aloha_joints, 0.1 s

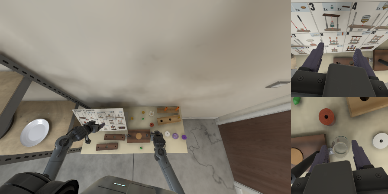R joints -20 2 -31 86 20 -46 -4, 295 -66 82, 33 9 -94, 26 -97 0, 56. L joints -43 22 23 116 -41 -42 41, 267 411 223, 42 1 -91, 0 -100 0, 71. Torso joints 688. Base. Head 11 66. Camera 218 11 1038, 40 8 -91, 19 -98 0
[-0.746, 0.381, 0.397, 2.024, -0.708, -0.733, 0.718, 0.75, -0.356, 0.027, -0.533, 1.508, 0.345, -0.805, -0.069, 0.59, 0.688, 0.000, 0.000, 0.000, 0.193, 1.151]

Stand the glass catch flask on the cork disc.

[-0.746, 0.381, 0.397, 2.024, -0.708, -0.733, 0.718, 0.75, -0.355, 0.027, -0.533, 1.508, 0.345, -0.806, -0.069, 0.17, 0.688, 0.000, 0.000, 0.000, 0.191, 1.150]
